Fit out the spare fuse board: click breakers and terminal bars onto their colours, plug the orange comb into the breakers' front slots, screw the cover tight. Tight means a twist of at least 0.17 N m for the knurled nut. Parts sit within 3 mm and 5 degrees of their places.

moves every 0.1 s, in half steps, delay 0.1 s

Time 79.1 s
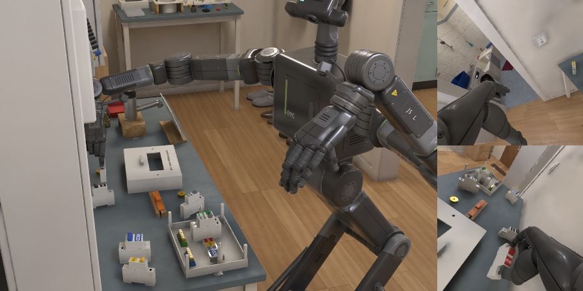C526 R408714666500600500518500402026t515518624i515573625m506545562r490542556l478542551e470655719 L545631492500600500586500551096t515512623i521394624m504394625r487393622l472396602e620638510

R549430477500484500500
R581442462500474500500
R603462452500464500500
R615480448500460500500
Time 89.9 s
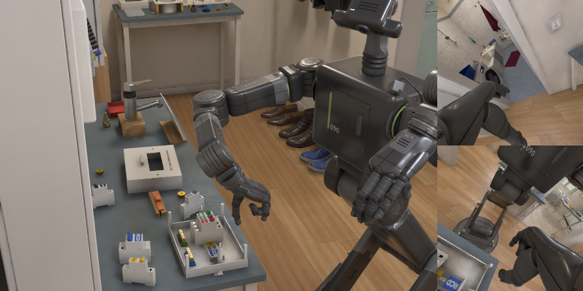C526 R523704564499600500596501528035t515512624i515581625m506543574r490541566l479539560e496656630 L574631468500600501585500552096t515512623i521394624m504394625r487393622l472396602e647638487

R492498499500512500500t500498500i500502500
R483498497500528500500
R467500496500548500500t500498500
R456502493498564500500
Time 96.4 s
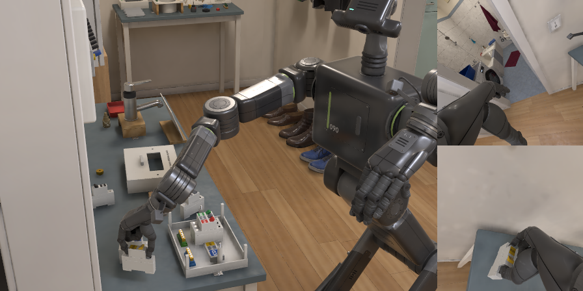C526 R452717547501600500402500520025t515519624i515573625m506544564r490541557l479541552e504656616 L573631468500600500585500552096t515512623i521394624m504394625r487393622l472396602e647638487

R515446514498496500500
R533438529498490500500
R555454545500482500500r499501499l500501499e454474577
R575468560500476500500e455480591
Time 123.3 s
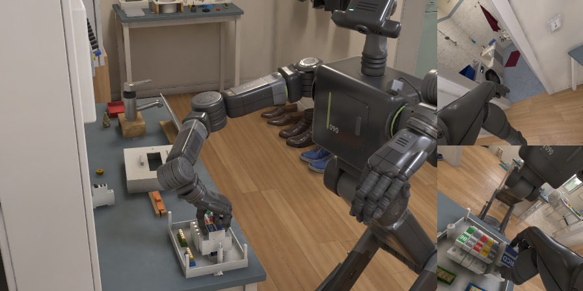C526 R500718572501600501596499528025t515519624i515573625m506545563r490542556l478541551e495660634 L573631468500600500585500552096t515512623i521394624m504394625r487393622l472396602e647638487

hold
hold
R499496508500498500500
R500498512500498502500
R500502512
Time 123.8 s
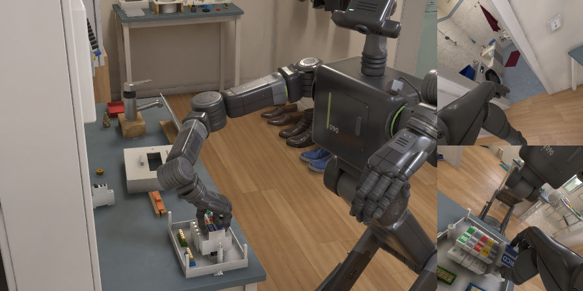C526 R500718573501600501596499529025t515519624i515573625m506545563r490542556l478541551e495660635 L573631468500600500585500552096t515512623i521394624m504394625r487393622l472396602e647638487

R499508506
R501510504
R500512502
R500512502
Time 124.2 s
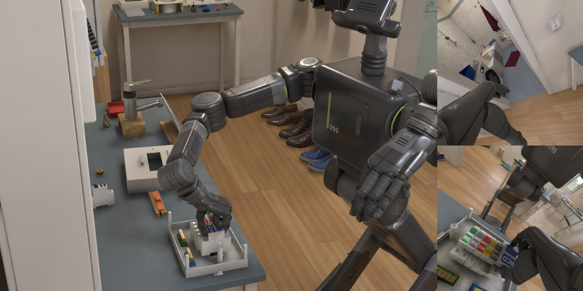C526 R500720573500600501596499528025t515519624i515573625m506545563r490542556l478541551e495660635 L573631468500600500585500552096t515512623i521394624m504394625r487393622l472396602e647638487

R501512504
hold
hold
R500496502
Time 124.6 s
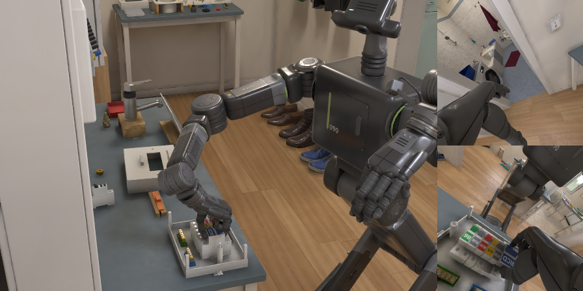C526 R500722573500600501596499528025t515519624i515573625m506545563r490542556l478541551e495662635 L573631468500600500585500552096t515512623i521394624m504394625r487393622l472396602e647638487

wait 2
R500502502
R500510502
R500520502
R500524502
R501520504
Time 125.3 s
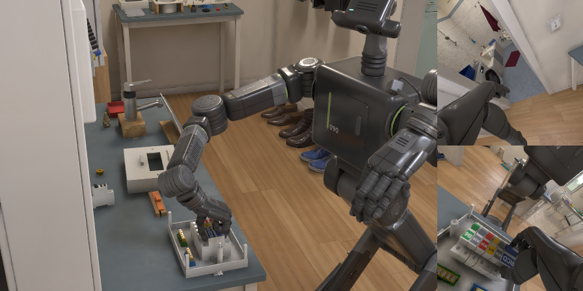C526 R500724573500600501596499529025t515519624i515573625m506545563r490542556l478541551e496663634 L574631468500600500585500552096t515512623i521394624m504394625r487393622l472396602e647638487

hold
hold
hold
R499526504500500500500
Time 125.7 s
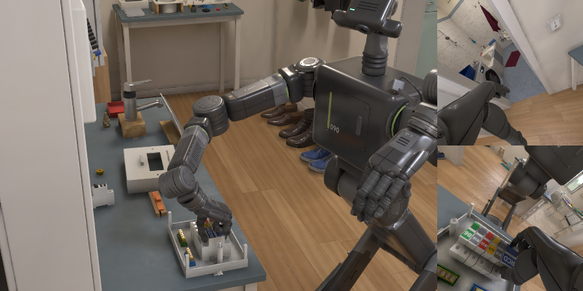C526 R500725573500600501596500529025t515518624i515572625m506545563r490542556l478541551e496663634 L574631468500600500585500552096t515512623i521394624m504394625r487393622l472396602e647638487

R499534504
R501532504
hold
R499516504
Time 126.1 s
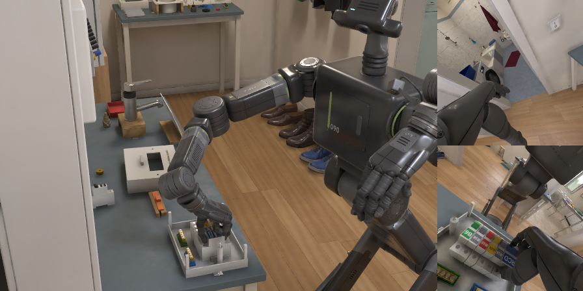C526 R501725573500600500596500529026t515517624i515572624m506545563r490542556l478541551e496664634 L574630469500600500585500552096t515512623i521394624m504394625r487393622l472396602e647638487

R499500504
R499490504
R499486504
R501486504
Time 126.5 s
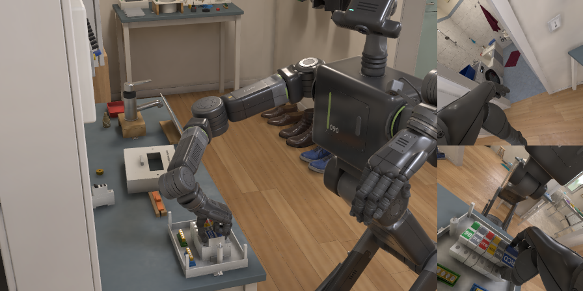C526 R500725573500600501596500529026t515518624i515573625m506545563r490542556l478541551e496664635 L573631468500600501585499552096t515512623i521394624m504394625r487393622l472396602e647638487

hold
hold
hold
hold
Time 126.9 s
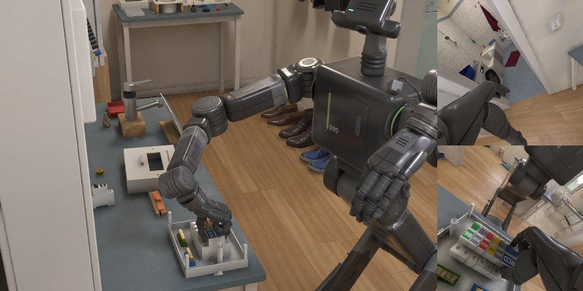C526 R500724573500600501596499529026t515518624i515573625m506545563r490542556l478541551e496664635 L573631468500600500585500552096t515512623i521394624m504394625r487393622l472396602e647638487

R500492502t501510499i501490499r500501500
Rt500501500i500500499r500500499
R500494502t500499500i500501500r500499500
R501498504t500498500i500501500r500499500
Rt500498500i500501500
R501496504t500497500i500502500r500501500e500494498
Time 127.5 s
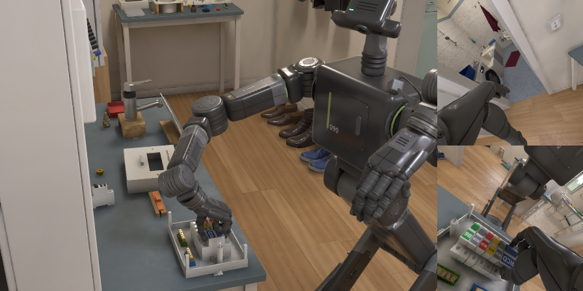C526 R500724573500600501596500529029t514516624i515575625m506545563r490541556l478541551e496663635 L574631468500600500585500552096t515512623i521394624m504394625r487393622l472396602e647638487

R497468505500502500500t500495500i500506500m500499504r500499502l500500502e493476505
R492438514500508500500t500504500i500497500m500499512r500499510l501498508
R473428543500528500500t500506500
R452434575500548500500
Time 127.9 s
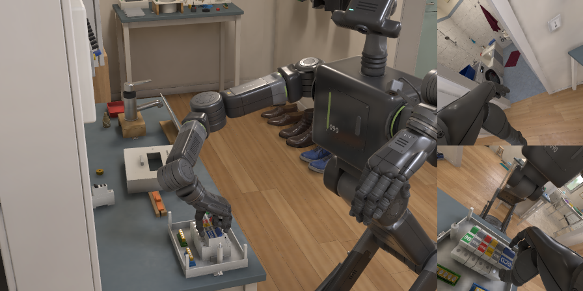C526 R500718574500600501596500527033t514513624i515578625m506544567r490540559l478540554e494660636 L573631468500600501585500552096t515512623i521394624m504394625r487393622l472396602e647638487

R432458601498568500500t501501500i501499500l500500502
R426484612498576500500t501505499i501494499m500500499r500500499e487490650
R421498619500580500500t500502500i500499500m499500500r499500500e502492652
R423500617500580500500t500504500i500496500r499500500e514492642
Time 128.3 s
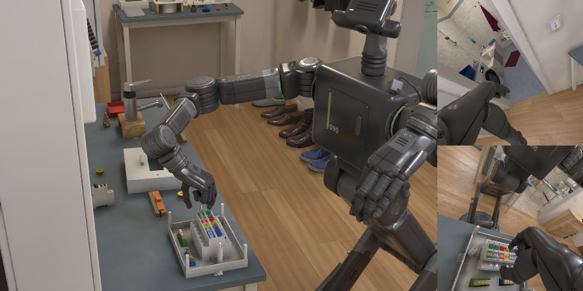C526 R485709595500600500598500478022t515520624i516571625m506544574r490540566l479539559e490656670 L573630469500600500585500552096t515512623i521394624m504394625r487393622l472396602e647638487

R423502617500580500500t501510498i501491498m500500498r500500498l500500498e528494637
R422500615500578500500t500500501i500501500m500500501r501500500l501500500e536490624
R421500617500580500500t500498500m500500501l500500501e542488613
R424506613500578500500l500500501e543488596
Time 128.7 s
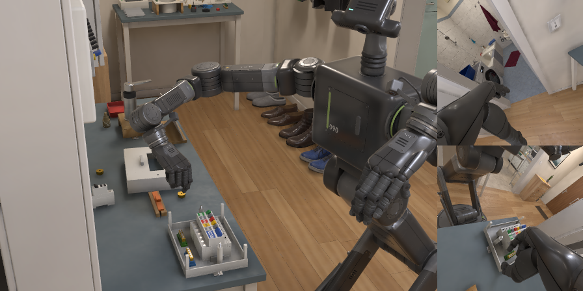C526 R472710615500600501575500434013t516527623i516566624m506544573r490540565l479539558e494655690 L573631468500600501585500552096t515512623i521394624m504394625r487393622l472396602e647638487

R431528603498570500500
R443552583500556502500
R465566553500536502500
R486562523500516502500
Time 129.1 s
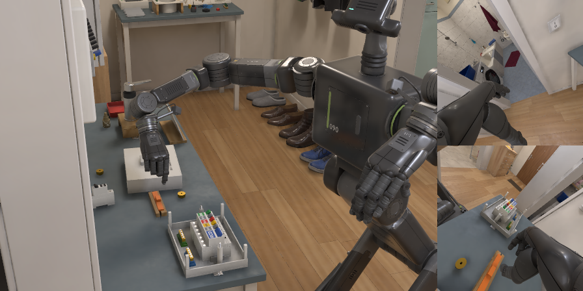C526 R456717638500600500532500405021t515522624i515572625m506544574r491540566l479539560e503655707 L574630469500600500585500552096t515512623i521394624m504394625r487393622l472396602e648638487

R499538504
hold
hold
hold
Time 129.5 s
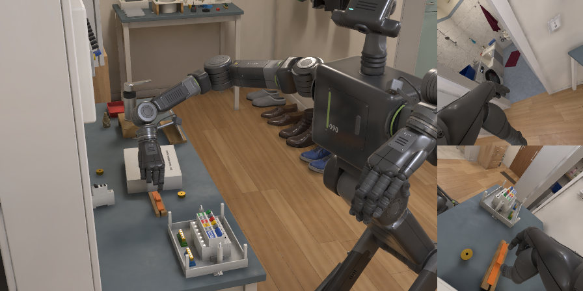C526 R456724639500600500528500404021t515522624i515572625m506544574r491540566l479539560e504657707 L573630468500600500585500552096t515512623i521394624m504394625r487393622l472396602e647638487

hold
hold
R500500500
R500500498
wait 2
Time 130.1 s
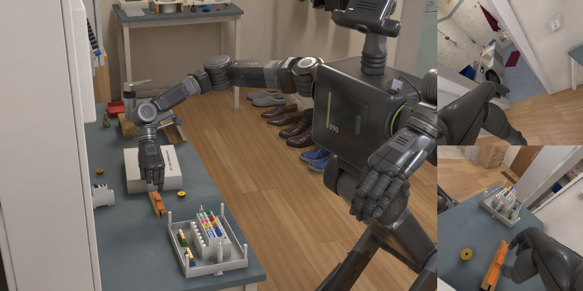C526 R456724639500600500529500404021t515522624i515572625m506544574r491540566l479539560e503657707 L573630468500600500585500552096t515512623i521394624m504394625r487393622l472396602e647638487

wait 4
R500516500
R500534500
R500542500500502498500
R498534498
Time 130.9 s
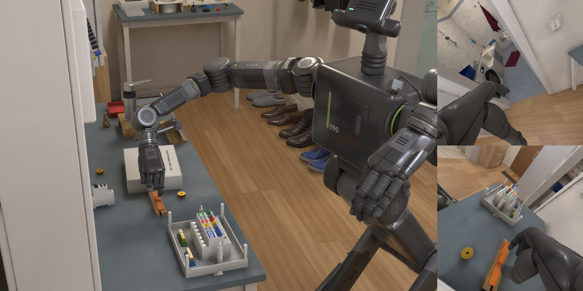C526 R455729638500600500528500404021t515522624i515572625m506544574r491540566l479539560e503659706 L573630468500600500585500552096t515512623i521394624m504394625r487393622l472396602e647638487

R500528500
R502520500
R502512502
hold
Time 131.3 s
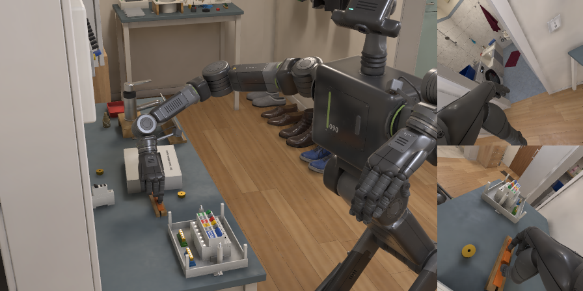C526 R455734638501600500528500404021t515522624i516571625m506544574r491540566l479539560e503661704 L574630468500600500585500552096t515512623i521394624m504394625r487393622l472396602e647638487

hold
Rt500502500i500499500
Rt500505500i500497500
hold
Ri500496500
Rt500504500
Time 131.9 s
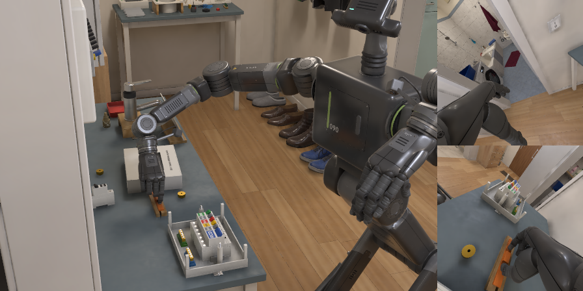C526 R455733638500600500528500404018t515524624i516571625m506544574r491540566l479539560e503661704 L574630468500600500585500552096t515512623i521394624m504394625r487393622l472396602e647638487

Ri500496500
Rt500503500
Rt500499500i500496500
Rt500504499i500496499m500500499
Rt501512497i501489497m500500497r499500498l500500498
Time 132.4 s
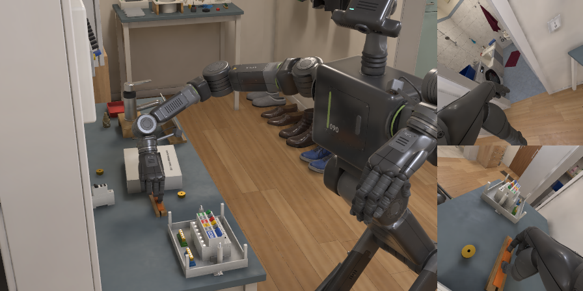C526 R455733638500600500528500404013t515527624i516567625m506544574r491540566l479539560e503661704 L574630468500600500585500552096t515512623i521394624m504394625r487393622l472396602e647638487

Rt502521494i503481494r499500497l501500497
Rt502520494i503482494m500500497
R500498500t502520493i503481493m500500497r500500497l501501497
R500480500i502481493m500500497r500500497
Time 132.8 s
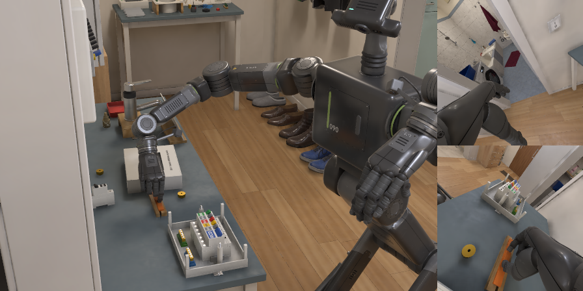C526 R455734638500600500528500404008t516530624i517564625m506544571r490540563l479539557e503661704 L574630468500600500585500552096t515512623i521394624m504394625r487393622l472396602e647638487

R500460500m500500497l500500498e499478508
R500448502m500500497r500501497l500500498
R502454502
R500470502m500500497r500501497l500501498
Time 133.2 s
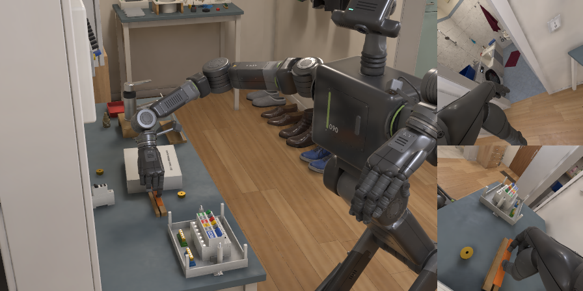C526 R455726638500600500528500404008t516531623i515564624m506544567r490541559l479540554e503657706 L573630468500600500585500552096t515512623i521394624m504394625r487393622l472396602e647638487

hold
Rm500500497r500501498l500501498
hold
R502498500
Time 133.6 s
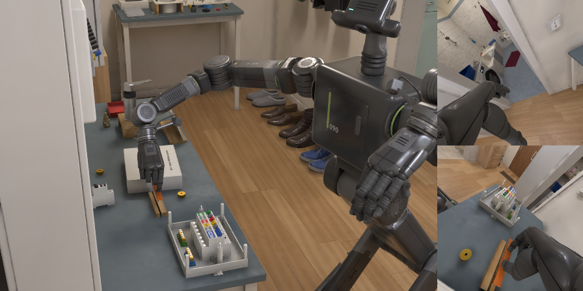C526 R455724638500600500528500404008t516531623i515564624m506544564r490541557l478541552e503657707 L573630468500600500585500552096t515512623i521394624m504394625r487393622l472396602e647638487

R502484500m500501499r500501499l500501499
R502460500
R512438488
R533430468
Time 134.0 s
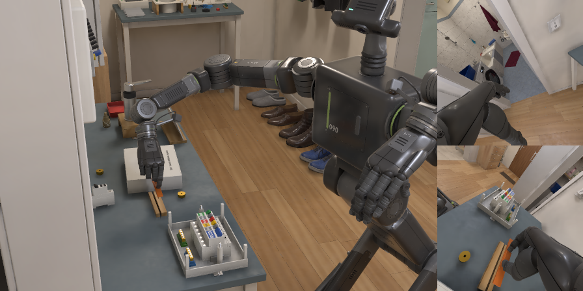C526 R456717637500600500528500404008t516531623i515564624m506545563r490542556l478542551e504654708 L573630469500600500585500552096t515512623i521394624m504394625r487393622l472396602e647638487

R558438445500498500500
R575454428
R585470418500498498500e495488495
R588476412
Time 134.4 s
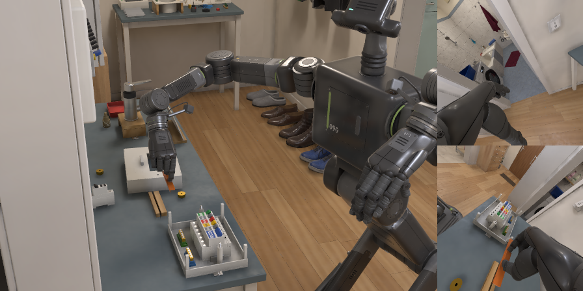C526 R468708626500600500529500404008t516531623i515564624m506545563r490542556l478542551e504652709 L574630468500600500585500552096t515512623i521394624m504394625r487393622l472396602e647638487

R590478411
R589478414t501519494
R589476416498498498500
R591476413e471492448
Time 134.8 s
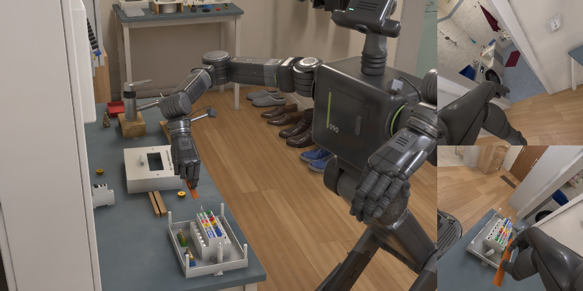C526 R486704608501600500529500404008t515531624i515564624m506545563r490542556l478542551e501651704 L574631468500600500585500552096t515512623i521394624m504394625r487393622l472396602e647638487

R583482419
R576490426500500498500
R558508445
R535536468
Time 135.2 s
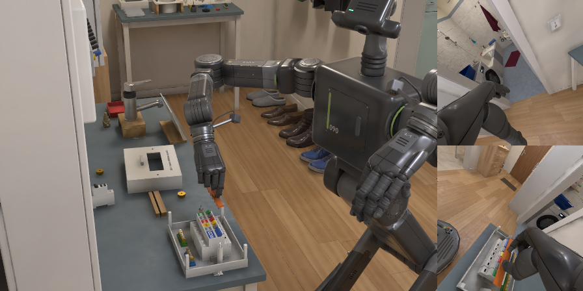C526 R502701592502600500530499405009t515531624i515564624m506545563r490542556l478542551e495651693 L574631468500600500585500552096t515512623i521394624m504394625r487393622l472396602e647638487

R516556487
R506564499
R501560504
R499554504
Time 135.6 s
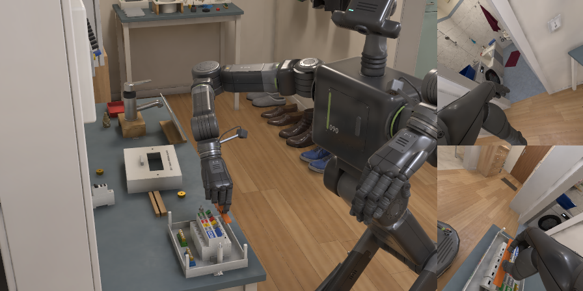C526 R505712589502600500530499405009t515531624i515564624m506545563r490542556l478542551e494655688 L574631468500600500585500552096t515512623i521394624m504394625r487393622l472396602e647638487

R498536502
R500518502
hold
hold
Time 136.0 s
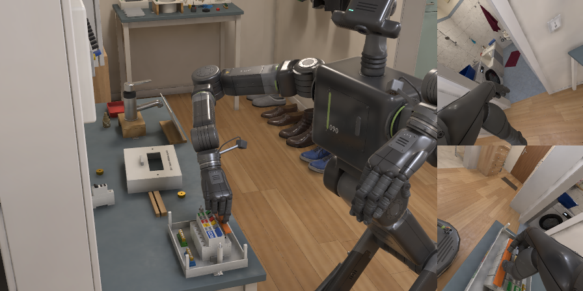C526 R505719589502600500530499405009t515531624i515564624m506545563r490542556l478542551e494659688 L574631468500600500585500552096t515512623i521394624m504394625r487393622l472396602e647638487

hold
hold
hold
R498498502
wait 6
R501502504
R501506504498502502500
R501508504
R501506504
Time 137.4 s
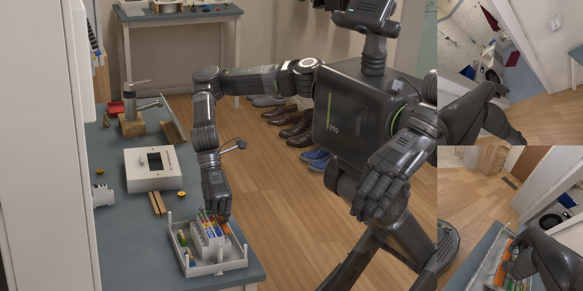C526 R505720589501600499530499404009t515531624i515564624m506545563r490542556l478542551e494659688 L574631468500600500585500552096t515512623i521394624m504394625r487393622l472396602e647638487

R500508502
R498510502
R500512502
R500514502e499498496
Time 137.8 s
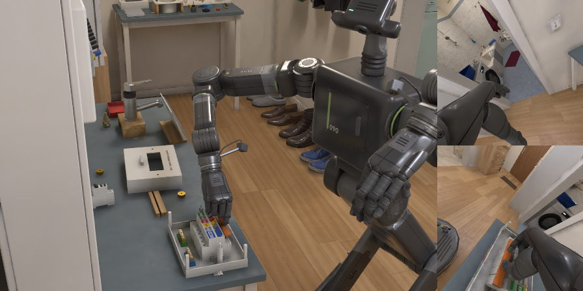C526 R505722589501600499529499404008t515531624i515564624m506545563r490542556l478542551e495660688 L574631468500600500585500552096t515512623i521394624m504394625r487393622l472396602e647638487

R500516502
R498514502
R500508502
R500502502
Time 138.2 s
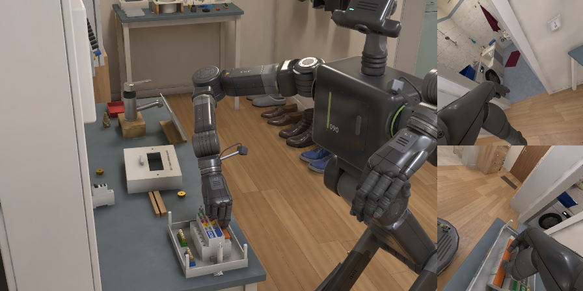C526 R505724589501600499529499404008t515531624i515564624m506545563r490542556l478542551e495660688 L574631468500600500585500552096t515512623i521394624m504394625r487393622l472396602e647638487

hold
hold
Rt500510497i502490497
Rt499500500i500500501
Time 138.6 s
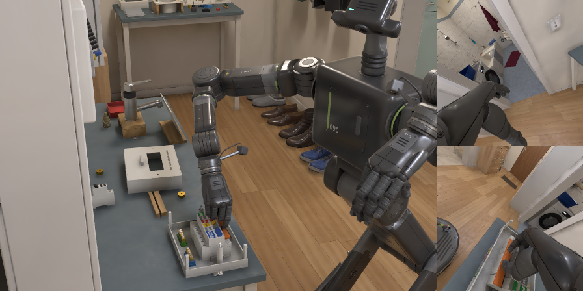C526 R505724589501600499529499404009t515530624i516565625m506545563r490542556l478542551e495660688 L574631468500600500585500552096t515512623i521394624m504394625r487393622l472396602e647638487

Rt500499500i500501500
Rt500498500i500501500
Rt500498500i500502500
Rt500497500i500503500
Rt500496500i500504500
hold
R500500502
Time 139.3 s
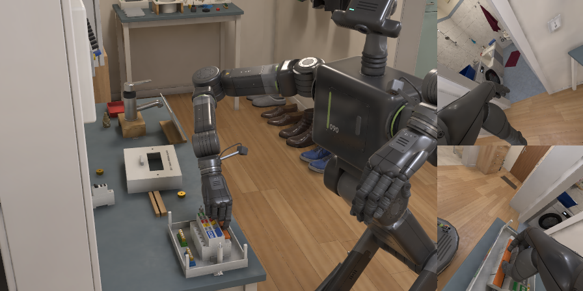C526 R505724589501600499529499404015t515527623i516569625m506545563r490542556l478542551e495660688 L574631468500600500585500552096t515512623i521394624m504394625r487393622l472396602e647638487

Rt500497501
Ri499502500
Rt499497501
Ri500499500
R499498504i500497500
R499482504
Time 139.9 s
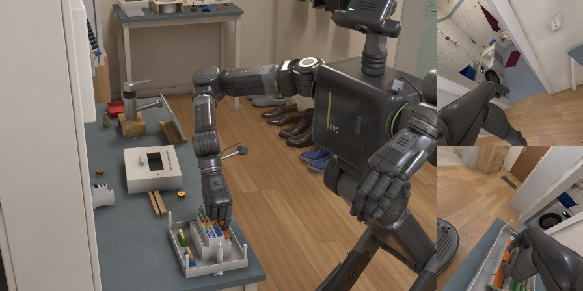C526 R505724589501600499529499404016t515526624i515570625m506545563r490542556l478542551e495660688 L574631468500600500585500552096t515512623i521394624m504394625r487393622l472396602e647638487

R500454502i500498500
R500434500t500499500i500501500m500499504r500498502l500499501
R500432502m500499506r500498506l501498505
R501450504i500502501m500500507r500500505l500498504
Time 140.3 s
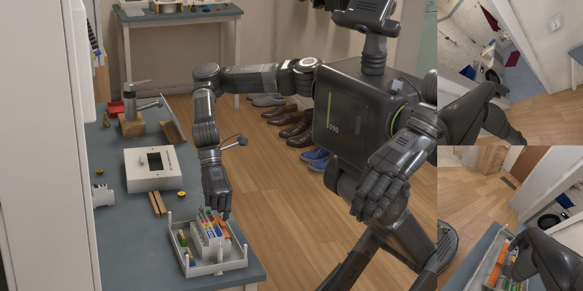C526 R505715589501600499529499404018t515523624i515568625m506544565r490541557l478541551e494657689 L574631468500600500585500552096t515512623i521394624m504394625r487393622l472396602e647638487

R500474502i500502501m500500504r500499504l501498506
R500492502r500500502
Rm500500502r500500502l501499504
Rm500500502r500500502
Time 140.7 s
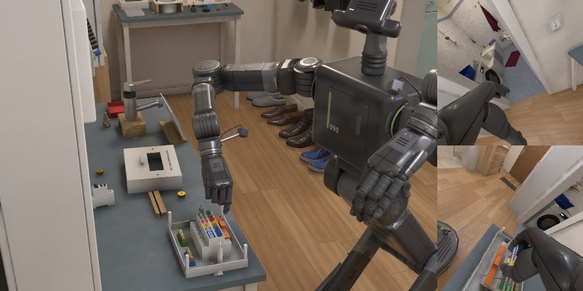C526 R505710589501600499529499404019t515523624i515571626m506543570r490541563l479539559e494655689 L574631468500600500585500552096t515512623i521394624m504394625r487393622l472396602e647638487

Rm500499503
Rt500496501i500505501m500499507
Rt500485502i501517502m499501522r500500501
Rt500473501i503525501m498529546
Rt501470498i507525498m498553546r500500502
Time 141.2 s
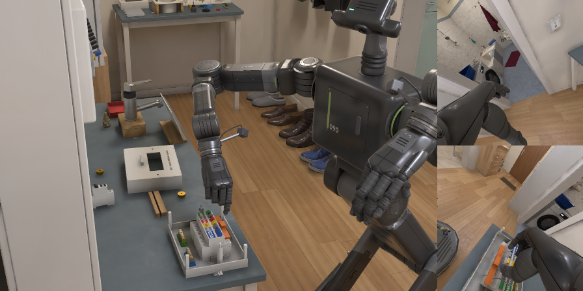C526 R505710589501600499529499404032t515515626i515582628m506542586r490540564l479539559e494655689 L574631468500600500585500552096t515512623i521394624m504394625r487393622l472396602e647638487

Rt501478497i506519497m499555530
Ri506510497m502541508
hold
hold
